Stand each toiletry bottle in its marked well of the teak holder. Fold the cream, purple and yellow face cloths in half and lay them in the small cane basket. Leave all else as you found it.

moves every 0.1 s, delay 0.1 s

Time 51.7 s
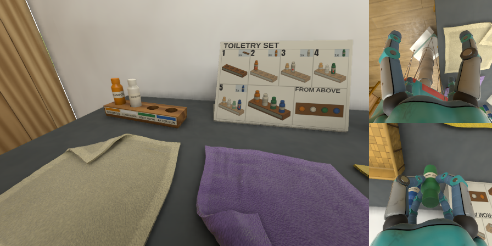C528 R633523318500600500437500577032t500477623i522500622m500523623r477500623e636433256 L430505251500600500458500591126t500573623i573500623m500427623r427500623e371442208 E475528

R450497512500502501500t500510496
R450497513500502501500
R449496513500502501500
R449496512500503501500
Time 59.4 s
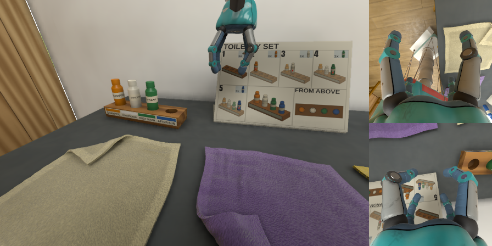C528 R535508336500600500457500590067t500460623i540500623m500540623r460500623e606464318 L430506251500600500458500591126t500573623i573500623m500427623r427500623e371442209 E475528

R552494490
R552495490501500500500
R551495491
R552494492
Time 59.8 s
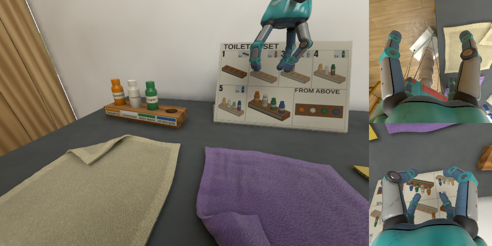C528 R558506333499600501457499590067t500460623i540500623m500540623r460500623e625457302 L430506251500600500458500591126t500573623i573500623m500427623r427500623e371442209 E475528

R552494493
R552494494500499499500
R552495494e516476453
R552495494e512479454
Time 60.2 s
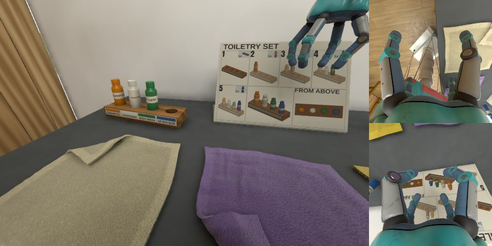C528 R581504330500600500456500590067t500460623i540500623m500540623r460500623e635445281 L430505251500600500458500591126t500573623i573500623m500427623r427500623e371442209 E475528

R553494495
R553494496
R553495496
R553495497501500499500
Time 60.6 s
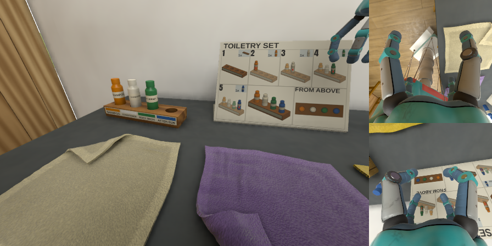C528 R604502328500600499456500590067t500460623i540500623m500540623r460500623e637438264 L430505251500600500458500591126t500573623i573500623m500427623r427500623e371442208 E475528

R553495498
R553494499
R552495501
R552496502
